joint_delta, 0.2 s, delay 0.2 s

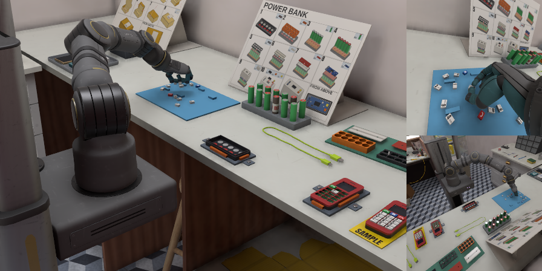R joints -72 69 -49 59 7 38 105, 561 404 34, 31 37 -88, 76 -65 0, 0, tips 15 30 91, 15 47 92, 6 36 58. Torso joints 506. Base. Camera -417 -909 640, 57 70 -44, 77 -63 0

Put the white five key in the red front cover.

R435419437657497548567500t500502499i500497499m500500500 B500500500
